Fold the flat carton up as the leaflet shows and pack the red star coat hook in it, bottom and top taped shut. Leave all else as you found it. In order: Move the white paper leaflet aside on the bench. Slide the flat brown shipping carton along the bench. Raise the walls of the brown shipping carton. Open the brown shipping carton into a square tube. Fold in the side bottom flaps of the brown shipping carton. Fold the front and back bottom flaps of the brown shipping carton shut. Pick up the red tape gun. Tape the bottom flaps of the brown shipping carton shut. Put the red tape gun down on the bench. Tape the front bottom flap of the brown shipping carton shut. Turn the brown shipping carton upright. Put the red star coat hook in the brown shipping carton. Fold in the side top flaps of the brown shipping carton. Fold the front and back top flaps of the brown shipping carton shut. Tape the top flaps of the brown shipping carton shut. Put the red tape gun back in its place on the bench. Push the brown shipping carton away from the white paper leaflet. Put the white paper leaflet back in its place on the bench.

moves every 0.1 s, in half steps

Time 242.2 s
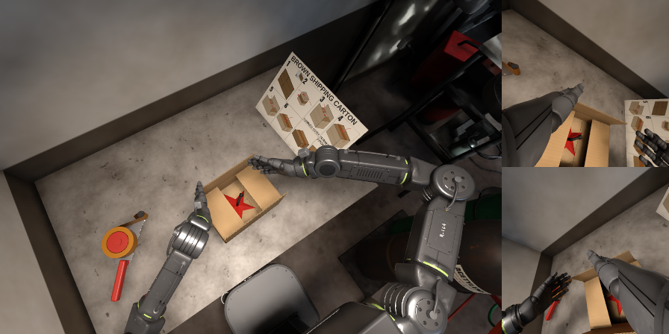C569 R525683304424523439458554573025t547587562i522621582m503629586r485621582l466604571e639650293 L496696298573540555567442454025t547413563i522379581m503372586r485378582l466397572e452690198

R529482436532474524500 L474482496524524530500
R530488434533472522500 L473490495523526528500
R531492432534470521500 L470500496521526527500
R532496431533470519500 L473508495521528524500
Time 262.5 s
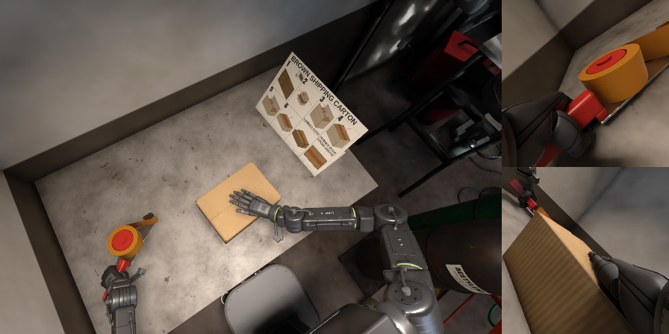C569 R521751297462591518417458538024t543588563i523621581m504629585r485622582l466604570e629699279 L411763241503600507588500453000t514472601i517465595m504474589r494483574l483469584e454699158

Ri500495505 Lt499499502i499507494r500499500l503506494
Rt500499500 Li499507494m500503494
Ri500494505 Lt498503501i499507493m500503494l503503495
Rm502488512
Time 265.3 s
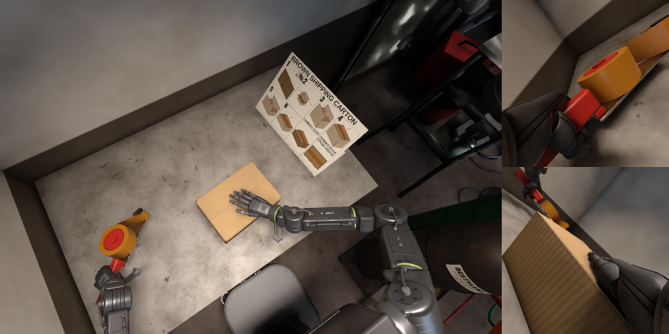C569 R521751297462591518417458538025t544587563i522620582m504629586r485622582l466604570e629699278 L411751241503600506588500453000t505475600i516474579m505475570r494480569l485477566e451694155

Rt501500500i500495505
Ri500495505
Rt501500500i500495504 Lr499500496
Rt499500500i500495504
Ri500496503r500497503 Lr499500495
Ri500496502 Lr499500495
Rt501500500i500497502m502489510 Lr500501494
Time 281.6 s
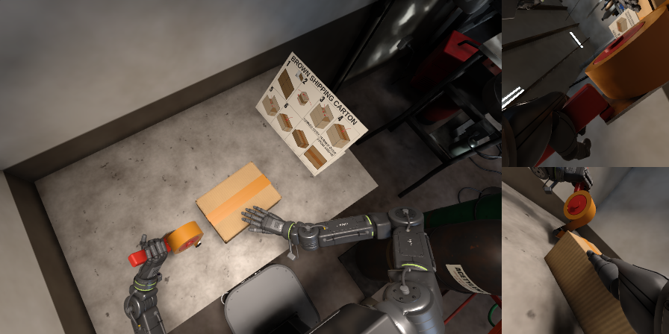C569 R534750281470594514413466537025t547587562i523620581m504630585r485622582l466603572e639695276 L448703268466488593421558479000t502478600i516473573m505473569r493479566l484475567e477717157

Ri501488511
Ri501489511
hold
Rr501491508
Li500501495m499501494r500499496l502500495
Ri500488511m501483515 Li500501494m499502492l503502494
hold
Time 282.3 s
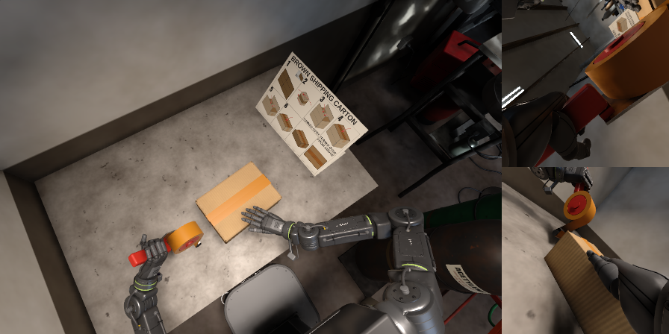C569 R534750281469594514413466537025t547587562i522620582m504629585r485621582l466603572e639695276 L448703268466488593421558479000t502478600i516473570m505473568r494479566l484475567e477717157

Rm501482515 Li500501495m500501493
Ri501489510 Li500501494r499500496l502502494
Ri501490509 Li500501494
Rr502491509
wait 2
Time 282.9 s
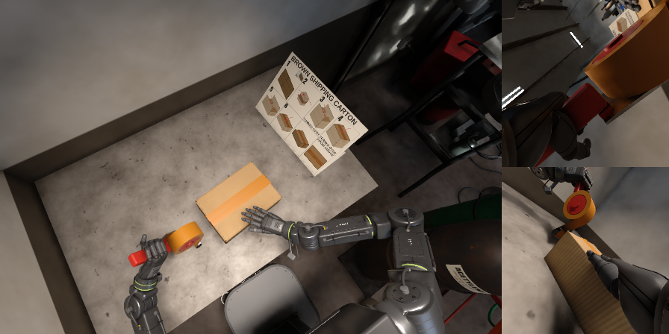C569 R534750281469594514413466537025t547587562i522620581m504629585r485621582l466603572e639695276 L448703268466488593421558479000t502478600i516474568m505474568r493479566l484475567e477717157

Rr502492508
hold
Rm501482516
Ri501490509
hold
L501496498
L498484496508498495500
L492466493514496492500
L489452491522496490500
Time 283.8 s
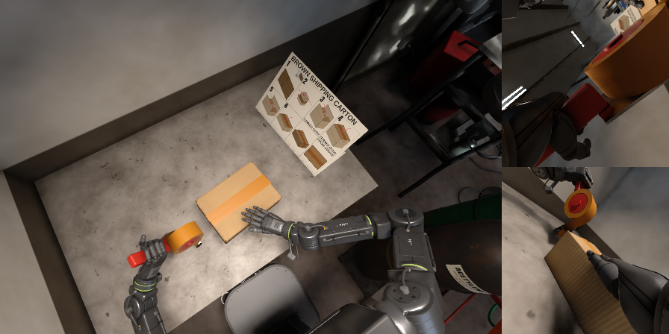C569 R534750281469594514413466537025t547587562i523620581m504629585r485621582l466603572e639695276 L448701267465485593422559480000t502478600i516474568m505474568r493479566l484475567e478717157

Rm500481516r501492508 L489446491524496487500
Ri501490510 L496450495524496484500
L503456502521496480500
L512464507520498479500
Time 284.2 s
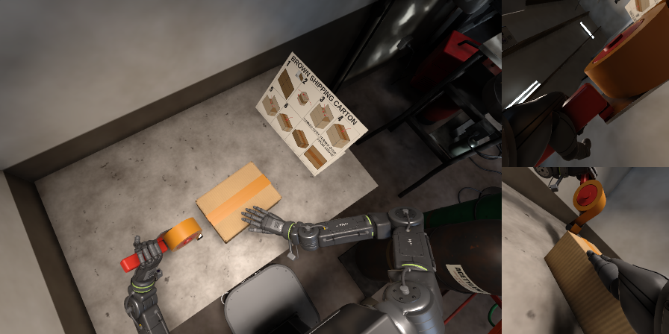C569 R534750281469594514413466537025t547587562i522620581m503629585r485621582l466603572e639695276 L446693266462476589427567487000t502478600i516474568m505474568r493479566l484475567e481720160

Rm501481516 L514468511518500478500
Rm501480516 L527490521518500478500
L540514531518500478500
Rr502493507 L540538531514500480500
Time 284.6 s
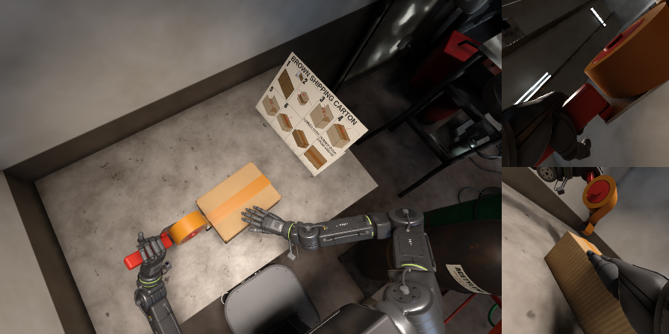C569 R534750281469594514413466537025t547587562i522620582m504629585r485621582l466603572e639695276 L449689268459472587434575493000t502478600i516474568m505474568r493479566l484475567e488723165

Ri501490509 L527550521512500484500
L503544502508500486500
L480534486507500488500
Rm500480517 L465526472507500488500
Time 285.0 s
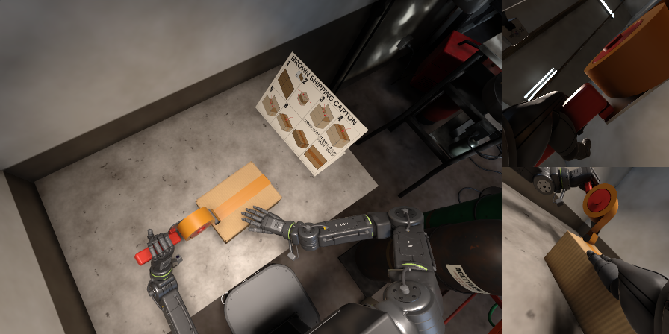C569 R534750281469594514413466537025t547587562i523620581m504629585r486621582l466603572e639695276 L452697271456470585441581499000t502478600i516474568m505474568r493479566l484475567e494725170

Rr501493507 L458524468508500486500
L457532467512500484500
L460540469513500482500
L465548472514500480500
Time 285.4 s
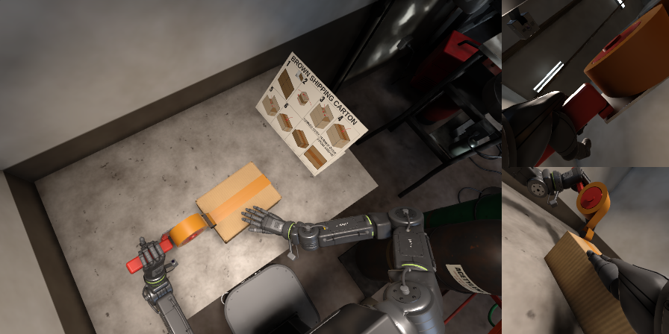C569 R534750281469594514413466537025t547587562i523620581m504629585r485621582l466603572e639695276 L445703265454468583448585504000t502478600i516474568m505474568r493479566l484475566e493725170

L471552478515500479500e492500514
Ri500490510 L479552485515498479500e486498515
L485552491515498479500e484496516
Rm500479517 L491544495513498482500
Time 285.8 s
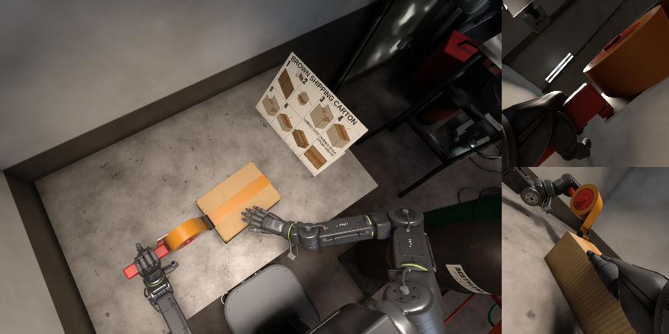C569 R534750281469594514413466537025t547587562i522620581m503629585r485621582l466603572e639695276 L440711261451466580458590512000t502478600i516474568m505474568r493479566l484476566e492724172

Ri501490509 L496534500512500484500
Rm501479517 L502522504
hold
Ri501491509r502494506 L508504507501498498500
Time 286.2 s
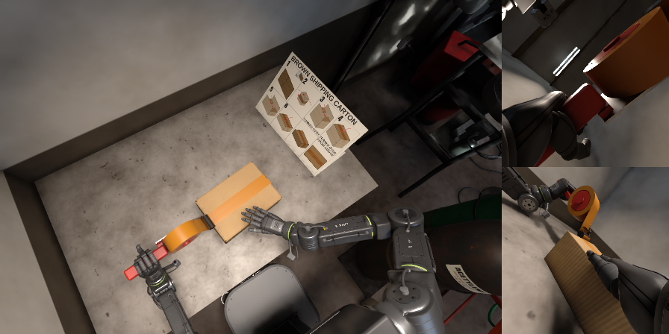C569 R533750281470594514413466537025t547587562i522620582m503629585r485621582l466603572e639695276 L439715260449465579464592518000t502478600i516474568m505474568r493479566l484476566e491724175

hold
Rm502479517
Ri502491509
Rr503494506
hold
L508500510
L508498510499498502500
Rm502479518 L510496511498498503500
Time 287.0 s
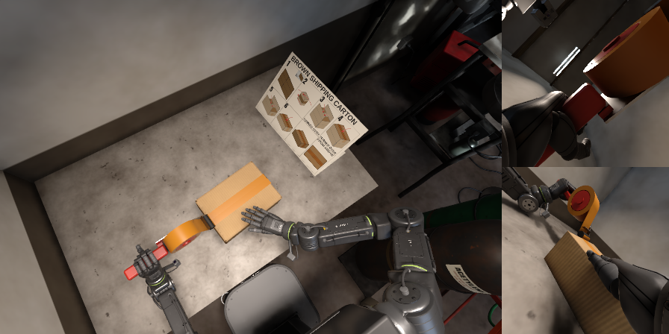C569 R534750281470594514414466537025t547587562i522620582m503629585r485621582l466603572e639695276 L439715261449465579464592518000t502477600i516474568m505474568r493479566l484476566e491724175

Ri502491509 L511498509495498504500
hold
L509502508496498502500
Rm502480517 L511504509
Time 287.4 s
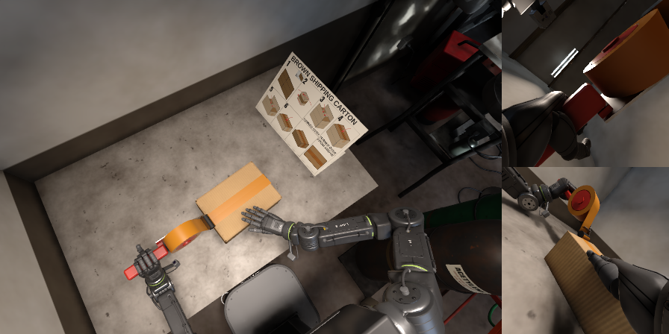C569 R534750281470594514414466537025t547587562i522621581m503629585r485621582l466603572e639695276 L439715261450466579463591516000t502477600i516474568m505474568r493479566l484476566e491724174

Ri502491508 L512504512498498503500
L512504512498498503500
L512504512
L514504511498498503500
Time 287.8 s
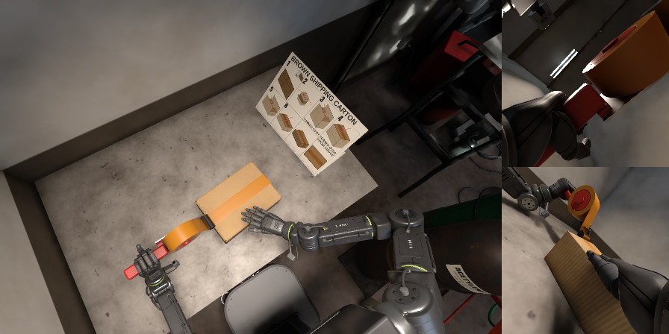C569 R534750281470594514414466538025t547587562i522620581m503630585r485621582l466603572e639695276 L439715261451466580462591515000t502477600i516474568m505474568r493479566l484476566e490724174

Ri502491509r503495506 L514504511497496505500
L514504511
L512506512495496504500
Rm503480516 L513508513495498504500
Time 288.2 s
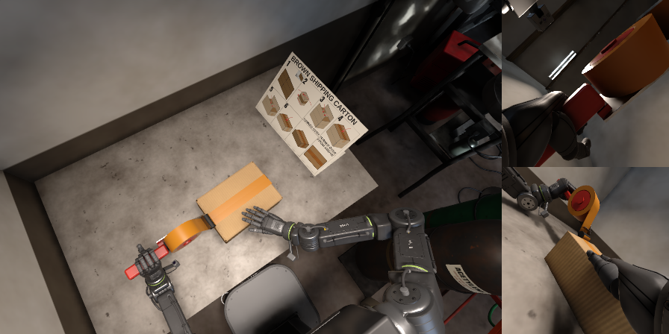C569 R534750281470594514414466538025t547587562i522620581m503629585r485622582l466603572e639695276 L440715261451466580460591514000t502477600i516474568m505474568r493479565l483476566e490724174

Rr503494506
Rr503493506 L515508514497496505500
Rm503479516r503494506
Rr503495505
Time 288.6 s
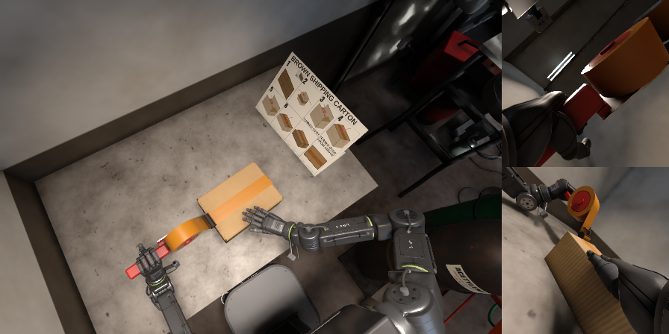C569 R534750281469594514414466538025t547587562i522620582m503629586r485621582l466603572e639695276 L440716262452466581459590513000t502477600i516474568m504474568r493479565l483477565e490724174

Ri503492508 L512504512498496503500
hold
hold
Rm502480517 L500502500
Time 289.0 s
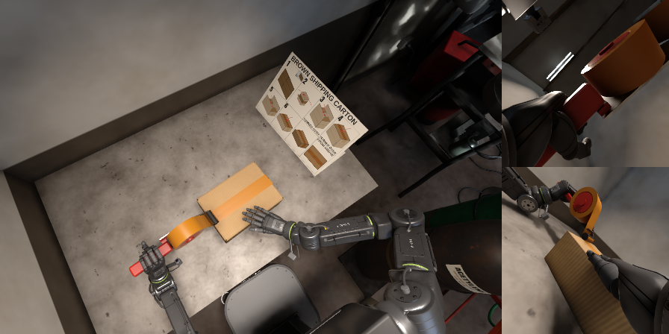C569 R534750281469594514414466538025t547587562i523621581m504629585r486622582l466603572e639695276 L442716263451466580459590512000t503477600i516474568m505474568r493479565l484477565e491724175

Rr501495505
Ri501491508
Rm501478518 L500488507493502508500
L501474514487506513500
Ri501491509 L494472510487506513500
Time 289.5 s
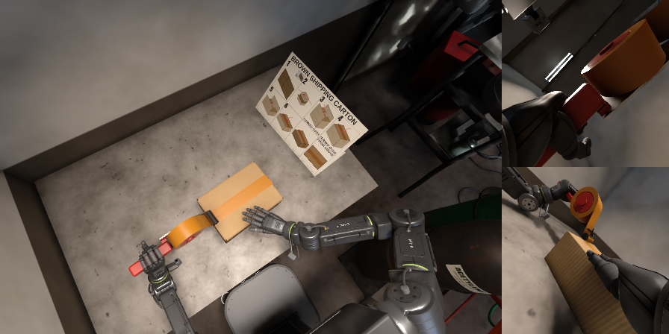C569 R534750281469594514414466538025t547587562i523620581m504629585r486621582l466603572e639695276 L442715264452467581457590511000t503477600i516474568m505474568r493479565l484477565e490724174

Ri501491509r501495506 L485484498
L478498489494502506500
Rr501495505 L478508487
Ri501492509 L485512491495500504500
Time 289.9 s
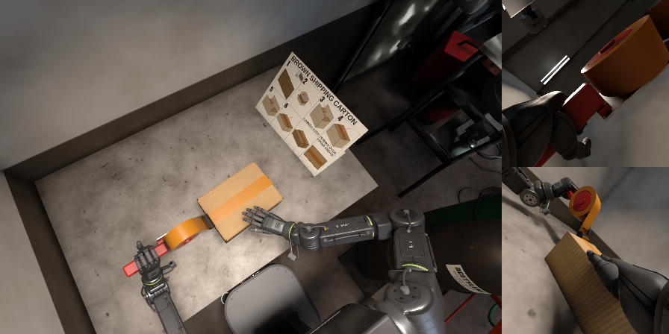C569 R534750281469594514414466538025t547587562i522620581m503629585r485622582l466603572e639695276 L440713264455468583454588508000t503477600i516474568m505474567r493479565l484477565e487723172

Rr501496504 L495514497497500505500
Rr501496505 L502512504497500505500t501497500
Ri501488511 L508510507
Ri502492508 L508506510
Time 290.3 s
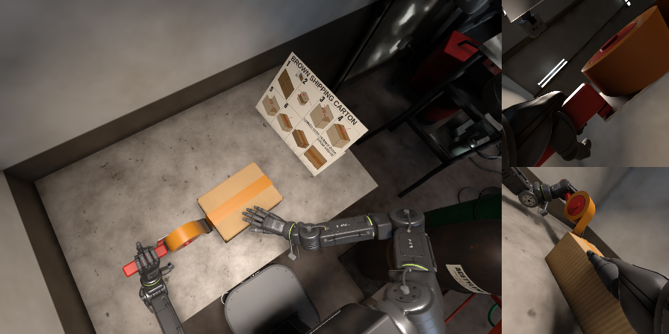C569 R534750281469594514414466538025t547587562i522620582m503629585r485622582l466603572e639695276 L440715263456468584450586506000t502478600i516474567m505474567r493479566l484476566e486722172

Ri501488510r502496504 L508502510500500496500
Ri502490509m503479518 L505500508505500491500
Ri502491508 L504496505509502489500
Ri502492507 L501496503513502487500
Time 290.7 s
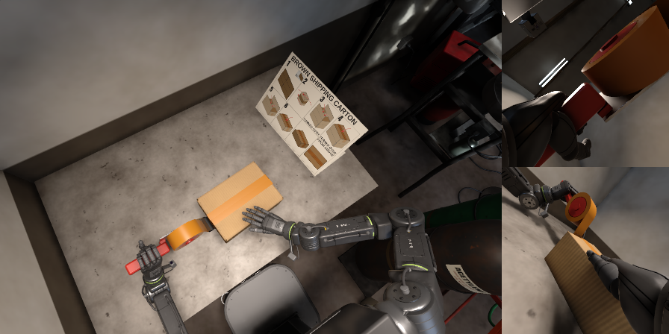C569 R534750281469594514414466538025t547587562i522620582m503629586r485621582l466603572e639695276 L441716264456468584452587508000t502478600i516474567m505474567r493479566l484476566e487723174

L501494503513502487500
Rm503478518 L500496504513500487500
L501496505514500485500
hold
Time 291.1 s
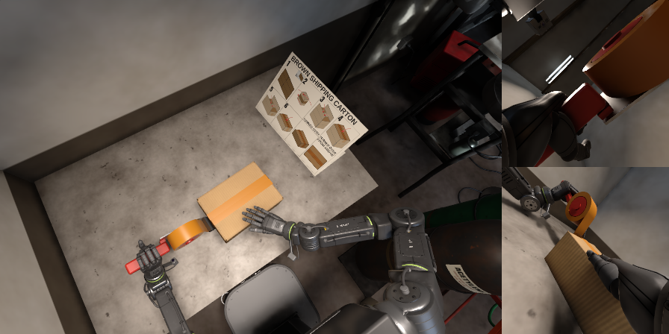C569 R534750281469594514414466538025t547587562i522620581m503629585r485622582l466603572e639695276 L441715264455465582456589513000t501479600i516474567m505474567r493478566l484475566e488723176

hold
L504498505505500491500
Rm503478517
hold
Lt503495500
